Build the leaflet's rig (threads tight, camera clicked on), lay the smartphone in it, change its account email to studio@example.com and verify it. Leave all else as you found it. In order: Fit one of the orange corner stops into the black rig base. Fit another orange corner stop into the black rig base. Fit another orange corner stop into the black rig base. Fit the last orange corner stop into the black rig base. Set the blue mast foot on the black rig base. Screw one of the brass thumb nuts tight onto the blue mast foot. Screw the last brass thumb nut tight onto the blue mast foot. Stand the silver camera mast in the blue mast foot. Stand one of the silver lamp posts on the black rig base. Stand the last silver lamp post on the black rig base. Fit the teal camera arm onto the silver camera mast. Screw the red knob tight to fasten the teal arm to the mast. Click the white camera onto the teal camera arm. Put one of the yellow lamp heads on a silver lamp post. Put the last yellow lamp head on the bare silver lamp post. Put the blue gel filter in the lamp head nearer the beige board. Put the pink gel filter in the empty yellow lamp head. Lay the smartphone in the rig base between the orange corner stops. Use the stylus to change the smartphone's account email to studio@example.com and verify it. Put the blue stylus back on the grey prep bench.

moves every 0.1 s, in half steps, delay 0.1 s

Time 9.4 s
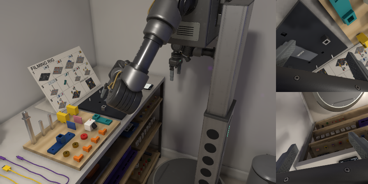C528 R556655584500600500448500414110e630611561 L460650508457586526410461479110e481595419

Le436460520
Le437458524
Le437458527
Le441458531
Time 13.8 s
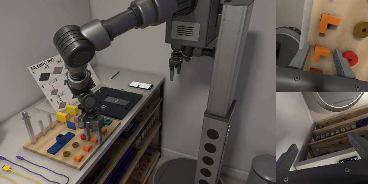C528 R556655584500600500448500414110e630611561 L444671449503600495409505542053e447550417

L500498500500500500460
L500500500500500500470
hold
hold
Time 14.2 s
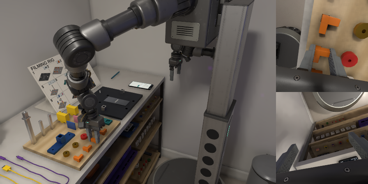C528 R556655584500600500448500414110e630611561 L444671448503600495409505542029e447550417

hold
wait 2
L500478500
L501458501e499470487
L505450509
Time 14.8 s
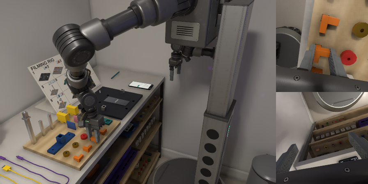C528 R556655584500600500448500414110e630611561 L444668448503600495409505542029e448549416

L509454521501500501500
L520466547504500501500
L532480574507500502500
L541486594507500502500
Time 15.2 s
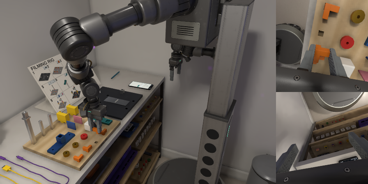C528 R556655584500600500448500414110e630611561 L447659455502600497409503542029e447544415

L546486606508500503500e472514563
L550486610508500503500
L550484610508500503500
L550484610508502503500
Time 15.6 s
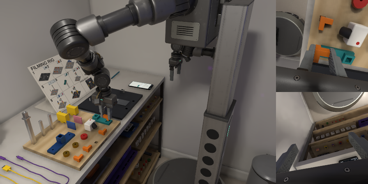C528 R556655584500600500448500414110e630611561 L457656478499600503409498542029e442547427

L550486610508502503500
L550486610510500504500e485522606
L549486608510500504500e489518610
L546494603508500503500e498520607
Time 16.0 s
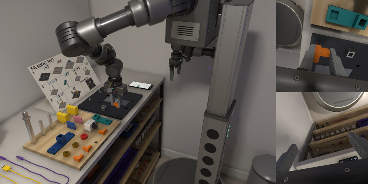C528 R556655584500600500448500414110e630611561 L468653501497599510410493542029e438552447

L541508589507500502500
L528532564
L518554539504500501500
L508558514
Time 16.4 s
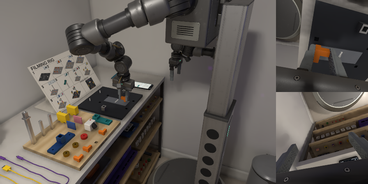C528 R556655585500600500448500414110e630611561 L475657518495599514410490542029e439558467

L503550503
L499528499
L500510500
hold
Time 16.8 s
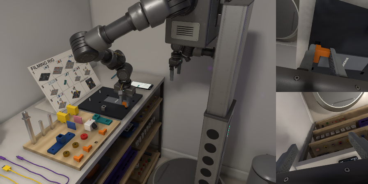C528 R556655584500600500448500414110e630611561 L476666519495599515410489541029e443566467

hold
hold
L499504499
L500508500499502501500
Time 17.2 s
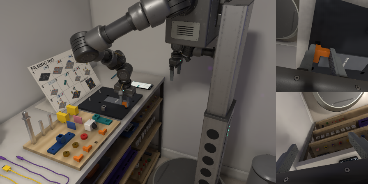C528 R556655584500600500448500414110e630611561 L476666519495599515410489541029e443566467

L501510501
L500510503
L500510500
L500508500
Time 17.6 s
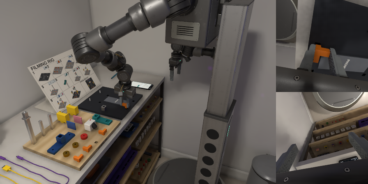C528 R556655584500600500448500414110e630611561 L476668520494599514410489542029e443567468

L500504497
L501502496
L503502494e499498501
L503502492
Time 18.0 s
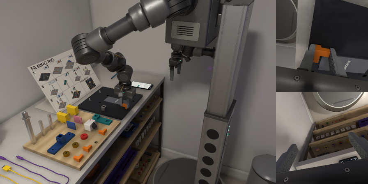C528 R556655584500600500448500414110e630611561 L476669519494599514410489542029e444568467

L503500492
L504502493496500499500
L503504494492500497500
L501508496487502496500
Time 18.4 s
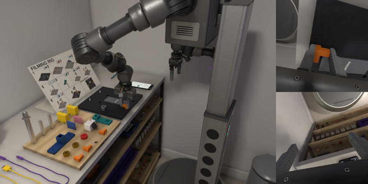C528 R556655584500600500448500415110e630611561 L476669519494599514410489542029e443568468

L501510499486502494500
L500510500486500494500
L500508500487500496500
L499506501489500497500
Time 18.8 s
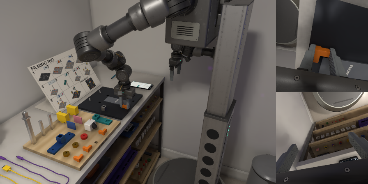C528 R556655584500600500448500414110e630611561 L476671519498600505410496543029e444568474

L500506500492500497500
L500504500
L500504500
hold
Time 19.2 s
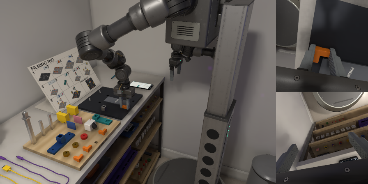C528 R556655584500600500448500414110e630611561 L476672519499600500410500543029e445568478

hold
L500500500
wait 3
L500500500500500500515
hold
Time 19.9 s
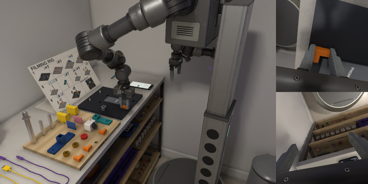C528 R556655584500600500448500414110e630611561 L476672519500600500410500543029e445568478

hold
hold
hold
L500500500
L500492500
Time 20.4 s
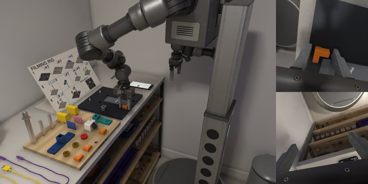C528 R556655584500600500448500414110e630611561 L476672519500600500410500543044e445568478

L500472500
L499454499
L497444494
L492446483500500500508
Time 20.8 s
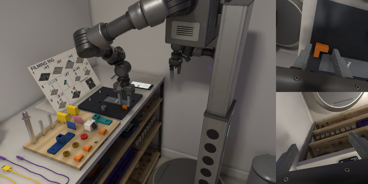C528 R556655584500600500448500414110e630611561 L476665519500600500410500543044e443565477

L480464459
L470484432497500500500e481474435
L459492409e483472411
L451492394496500499500
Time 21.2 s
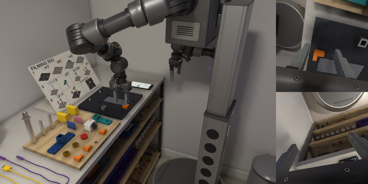C528 R556655584500600500448500414110e630611561 L471658508500600499410500543052e439558469

L450492390
L451492392497500497500
L451492392
L450492390497500500500e518462391
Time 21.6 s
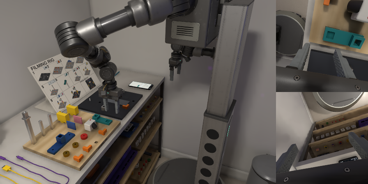C528 R556655584500600500448500414110e630611561 L460656485501600497410502543052e438552445

L450492390496500499500e523462403
L450492390e529464409
L450492390497500500500
L451492392497500500500
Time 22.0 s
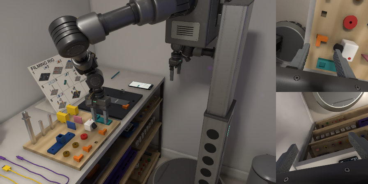C528 R556655584500600500448500414110e630611561 L449655462502600495410504543052e443544422

L453492393496498499500
L457498403
L465514423497500500500
L476530449
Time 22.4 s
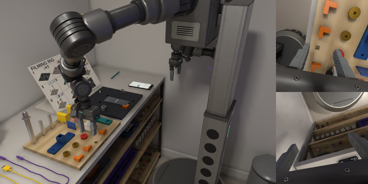C528 R556655584500600500448500414110e630611561 L439654440503600493409505542052e451539407

L488540473
L496536490e491516517
L500520497
L500504503
